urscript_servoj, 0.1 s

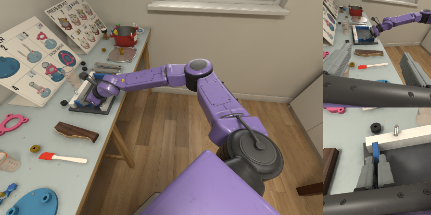R joints 89 36 78 86 67 28 12, 676 -45 48, 60 55 -58, 68 -73 0, 11. L joints 139 111 67 114 -8 -83 148, 412 342 294, 41 -89 -20, -91 -41 -2, 94. Torso joints 686. Base. Head -40 52. Camera 108 -48 545, 48 -40 -78, -64 -77 0
servoj([1.5490, 0.6307, 1.3682, 1.5094, 1.1688, 0.4817, 0.2057]) # right
rq_move(226) # right
servoj([2.4283, 1.9390, 1.1613, 1.9979, -0.1332, -1.4457, 2.5860]) # left
rq_move(0) # left
set_torso([0.686])
set_base([0.000, 0.000, 0.0000])
set_head([-0.6993, 0.8998])

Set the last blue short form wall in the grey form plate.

servoj([1.5420, 0.6336, 1.3707, 1.5145, 1.1517, 0.4710, 0.2235]) # right
rq_move(190) # right
set_base([0.000, 0.000, 0.0002])
set_head([-0.6965, 0.8997])
